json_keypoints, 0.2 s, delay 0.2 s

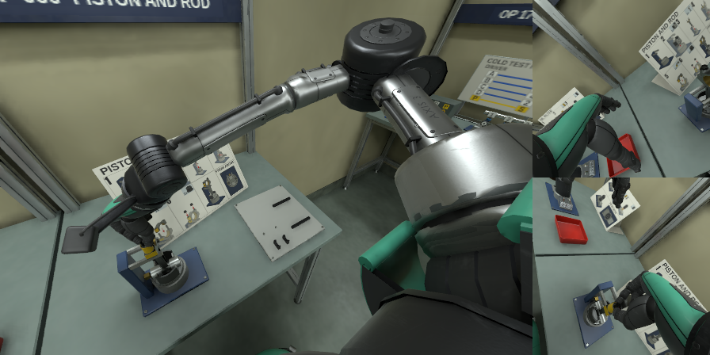R 399 37 232, -2 0 -100, 77 64 -1, 1, tips 15 35 124, 17 58 125, 6 44 67, -10 40 59, -21 40 54. L 402 270 312, 0 0 -100, -100 0 0, 96, tips 15 12 123, 21 -106 124, 4 -106 125, -13 -107 122, -28 -104 102. Base. Camera 89 -47 582, 63 -42 -65, -54 -84 2
{"right": {"points": [400.3, 37.0, 352.0, 390.6, 30.1, 232.2, 406.5, 43.3, 231.9], "thumb": [14.6, 35.2, 123.9], "index": [17.0, 57.9, 125.0], "middle": [6.3, 43.7, 67.2], "ring": [-9.9, 40.4, 59.4], "little": [-21.3, 39.8, 53.9]}, "left": {"points": [401.8, 270.5, 432.2, 343.7, 270.4, 312.3, 459.7, 270.5, 312.1], "thumb": [15.1, 12.0, 123.1], "index": [21.1, -105.7, 124.2], "middle": [4.0, -106.2, 125.3], "ring": [-12.5, -106.9, 121.5], "little": [-28.1, -104.4, 102.2]}, "base": [0.0, 0.0, 0.000]}

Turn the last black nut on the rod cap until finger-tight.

{"right": {"points": [398.5, 36.9, 353.7, 389.1, 39.2, 233.7, 408.7, 35.2, 233.8], "thumb": [17.5, 51.3, 118.3], "index": [18.9, 42.9, 119.0], "middle": [6.3, 44.7, 63.4], "ring": [-9.9, 41.5, 56.4], "little": [-21.5, 41.3, 50.8]}, "left": {"points": [401.3, 270.5, 432.3, 343.2, 270.5, 312.3, 459.2, 270.6, 312.2]}, "base": [-0.1, 0.0, 0.000]}
